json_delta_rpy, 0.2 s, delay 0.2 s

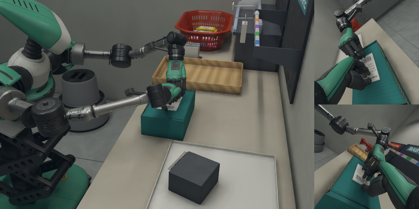R 686 -26 887, 2 42 -91, 4 90 42, 15, tips 15 32 124, 23 61 125, 6 62 125, -10 40 66, -22 39 59. L 684 72 879, 1 0 -100, -17 99 0, 6, tips 15 -37 124, 21 -59 125, 4 -58 125, -12 -58 122, -27 -60 109. Base. Camera 916 -1106 1521, -21 84 -50, 97 24 0

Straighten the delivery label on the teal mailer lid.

{"right": {"position": {"x": -0.2, "y": -18.0, "z": 6.3}, "grip": 0.21, "thumb": {"thumb_x": -0.1, "thumb_y": -4.7, "thumb_z": 0.0}, "index": {"index_x": 0.0, "index_y": 4.7, "index_z": -0.1}, "middle": {"middle_x": 0.0, "middle_y": 4.9, "middle_z": 0.0}}, "left": {"grip": 0.13, "index": {"index_x": 0.4, "index_y": 0.6, "index_z": -1.0}}}
